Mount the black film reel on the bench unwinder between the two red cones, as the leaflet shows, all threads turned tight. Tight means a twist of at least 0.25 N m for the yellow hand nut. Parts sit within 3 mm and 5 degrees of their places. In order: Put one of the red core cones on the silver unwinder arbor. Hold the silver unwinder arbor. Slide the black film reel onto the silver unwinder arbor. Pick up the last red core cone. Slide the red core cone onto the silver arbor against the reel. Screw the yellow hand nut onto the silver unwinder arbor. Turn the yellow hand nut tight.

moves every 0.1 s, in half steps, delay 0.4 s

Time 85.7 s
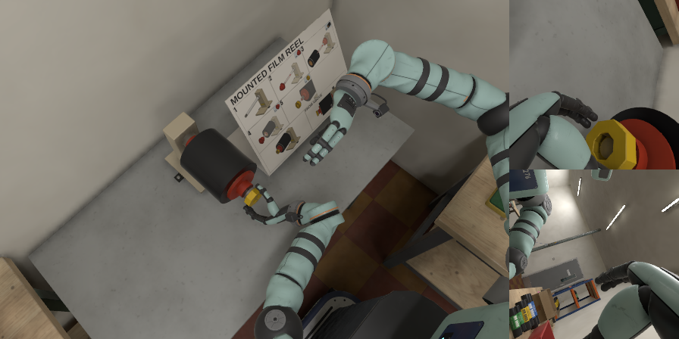C567 R517657323435560453487430430080t513487602i518591603m503592604e613666344 L487737326427500568539418541073t514507603i518422605m504421606e502692246

L470512465t504493501e459504484
L468496463t508494501e449496482
L468480467t510497501
L475464475t512502501
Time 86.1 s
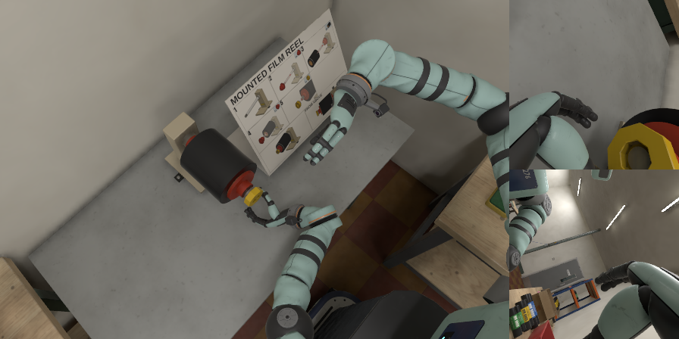C567 R517657323435560453486430430080t513487602i518591603m503592604e613666344 L485745324427500568539418542068t505503603i518422605m504421606e504696245

L483454485t512507501
L494450498t509512500
L506454510t504513499
L515464519t500512499
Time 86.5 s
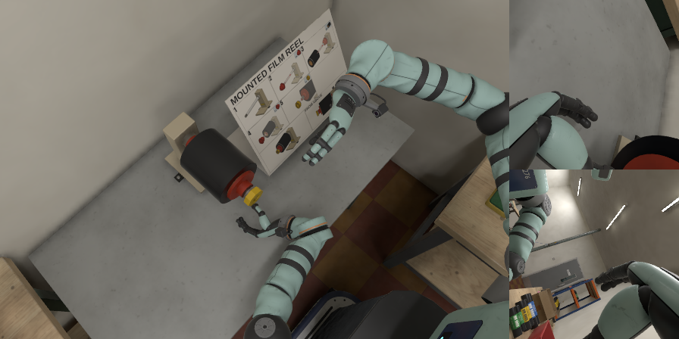C567 R516657322435560453486430430080t513487602i518591603m503592604e613666344 L479741317427500569539418541054t512488605i518422605m504421606e493695240

L523474525t497510499
L527488527t496507499
L525498523t495504499
L517500511t494500500
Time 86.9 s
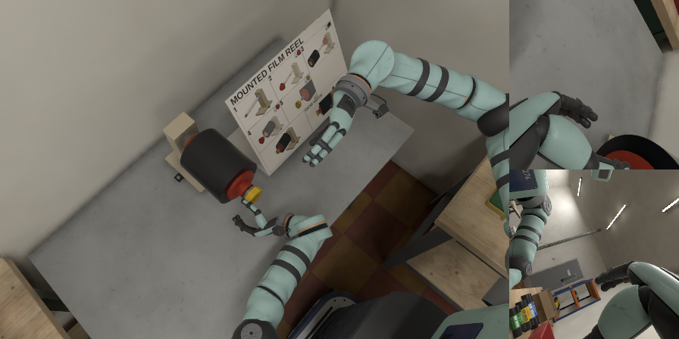C567 R517657323435560453487430430080t513487602i518591603m503592604e613666344 L480734320427500569538417541065t520499605i518422605m504421606e491691241

Lt495496501
L500496496t497495501
L498496496t498495501
L500498498t499496500
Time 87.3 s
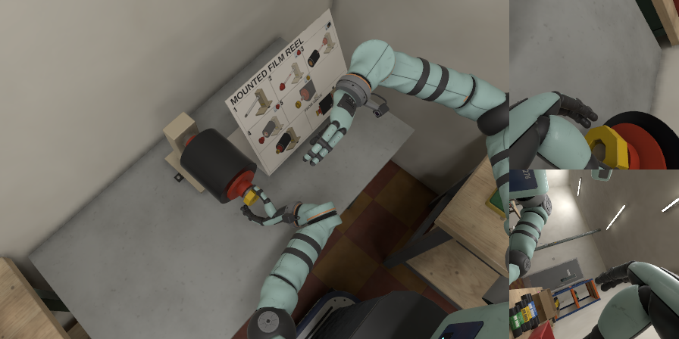C567 R517657323435560453487430430080t513487602i518591603m503592604e613666344 L485733325427500568538418541072t515506604i518422605m504421606e498691245

L508506504504500498500t499496500
L516516509508502494500t499495500
L514530509510502490500
L506540502512500489500t498494501
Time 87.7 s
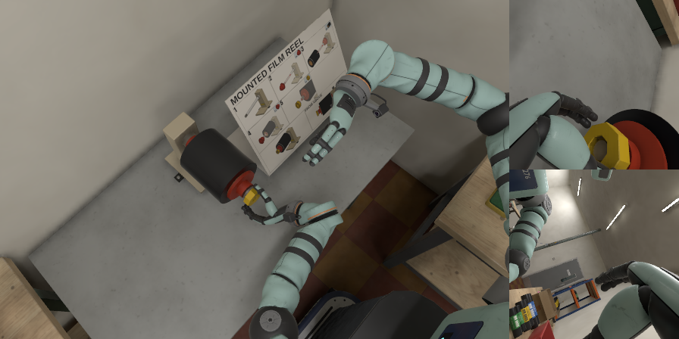C567 R517657323435560453487430430080t513487602i518591603m503592604e613666344 L485734325427500568538417541069t514503604i518422605m504421606e498691246

L496542492513500487500
L487538483513500487500t502493501
L479524473513500487500
L472510469513502487500t506495501
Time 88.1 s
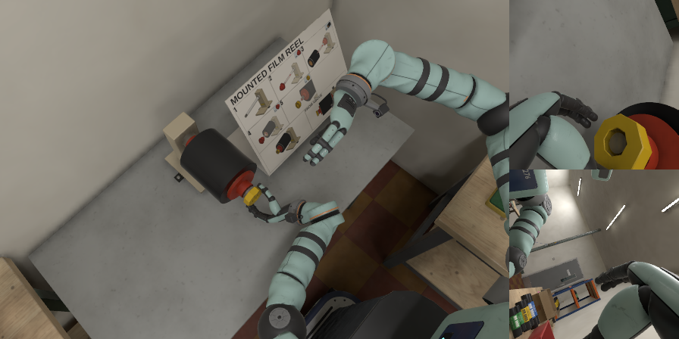C567 R517657323435560453487430430080t513487602i518591603m503592604e613666344 L488741328427500569532412534068t510502604i518422605m504421606e503693246

L470496469513500487500t508498501
L473480473513500487500t509503501
L481464481513500487500t509506500e449480480
L490454490513500487500t506510499
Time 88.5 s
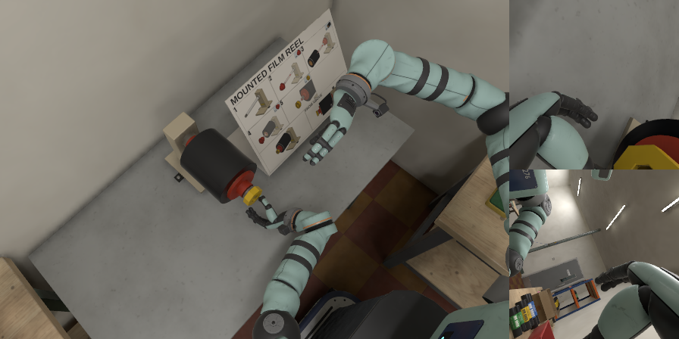C567 R517657323435560453486430430080t513487602i518591603m503592604e613666344 L484747323428500569524406525059t507493605i518422605m504421606e496696242

L502454502513500487500t502511499
L515456513513500487500t499511499
L523464523514500489500t496509499
L529474529514500489500t495507499
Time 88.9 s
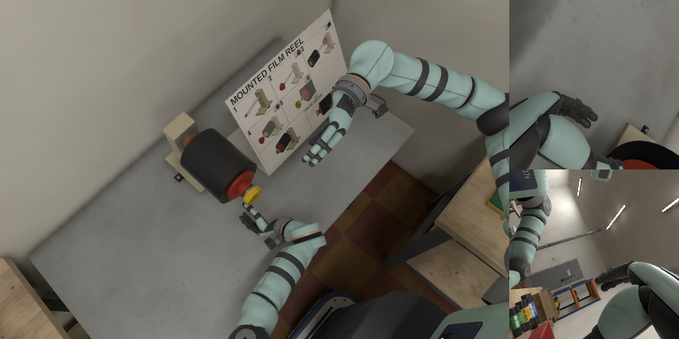C567 R516657322435560453486430430080t513487602i518591603m503592604e613666344 L480740320428500569515402516060t519494605i518422605m504421606e485693236

L532490531512500489500t494504499
L532506531512500489500t493500499
L527522525513500487500t494498500
L521532517513500487500t495496500
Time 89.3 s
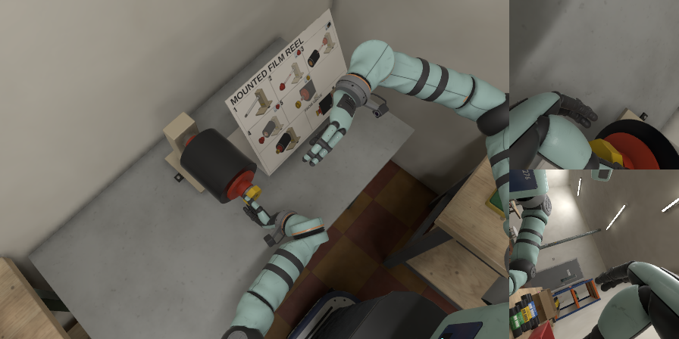C567 R517657323435560453487430430080t513487602i518591603m503592604e613666344 L484734325428500569507400507070t519504604i518422605m504421606e485691238

L508538506511500487500t497494501
L498538496511502487500t500493501
L487534485513502487500t504494501
L479524475513500487500t506494501
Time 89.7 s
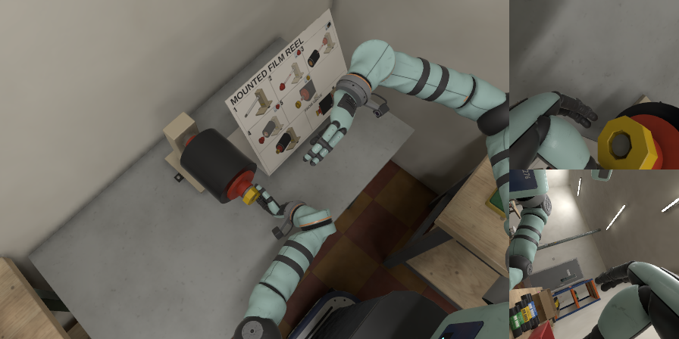C567 R517657323435560453487430430080t513487602i518591603m503592604e613666344 L491739331427500569497400497072t510506603i518422605m504421606e492692241

L472508469513500487500t509497501
L468492467513500487500t510502501
L469476471515500487500t511507501
L475462479516500489500t510513500
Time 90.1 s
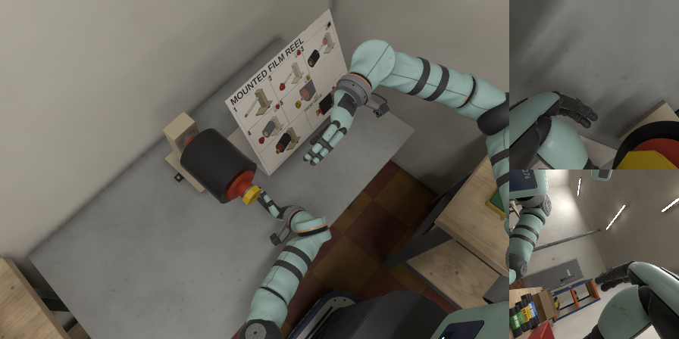C567 R517657323435560453486430430080t513487602i518591603m503592604e613666344 L490747330428501569488401489062t505496604i518422605m504421606e490696238

L485450489514500489500t507518499
L500448500511500487500t501515498e478478493
L513450511511500487500t497510498e490480504
L517456517512500489500t495501500e498486508
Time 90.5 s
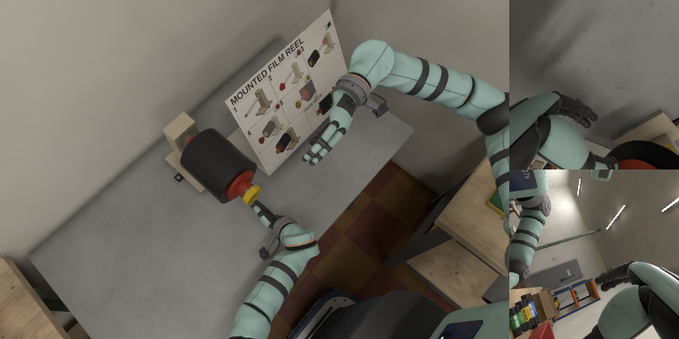C567 R516657323435560453486430430080t513487602i518591603m503592604e613666344 L484744324428500569480405478057t518491605i518422605m504421606e480696230

L508468508508500494500t494497501
L498478496t496495501
L496486494
Lt499498500
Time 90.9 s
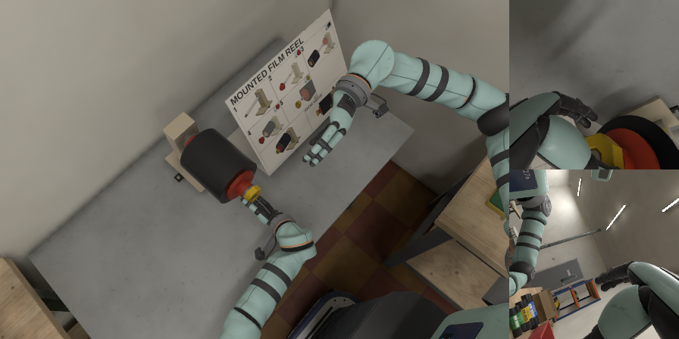C567 R517657323435560453487430430080t513487602i518591603m503592604e613666344 L486733327428500569470409470070t516504604i518422605m504421606e478693230

hold
hold
Lt500497500i500503500m500502500
Lt500492500i500508500m500508500
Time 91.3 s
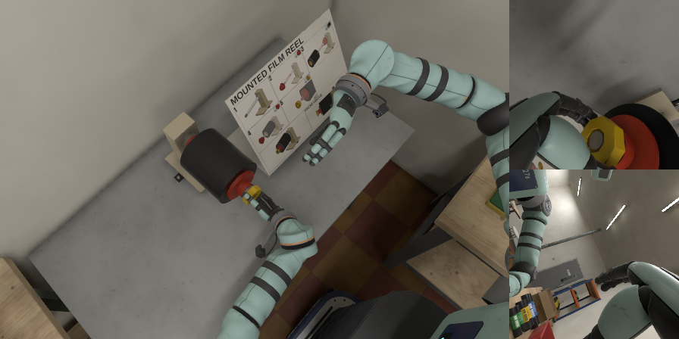C567 R516657323435560453486430430080t513487602i518591603m503592604e613666344 L486731327428500569470410469066t513500605i518422605m504421606e476692230

Lt500488500i500512500m500511500
Lt500488500i500512500m500512500
Lt500489500i500499500m500512500
Lt500501500i499500500m500507500
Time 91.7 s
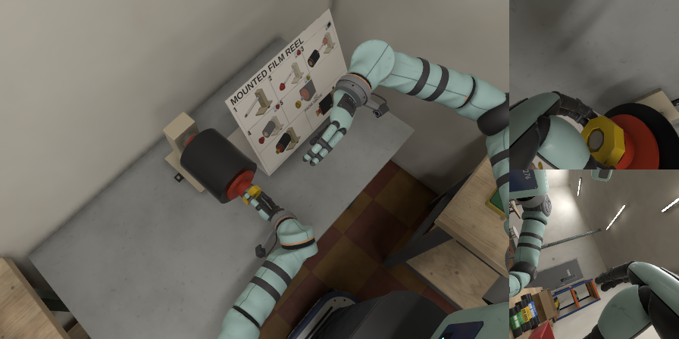C567 R517657323435560453486430430080t513487602i518591603m503592604e613666344 L486731327428500569470410469061t513497605i518425605m504423606e477692230

Lt500490499i499507499m500503498
Lt501478496i499517498m500507497
Lt502469493i499521497m500510497
hold
Lt502469492i499522496m500513497
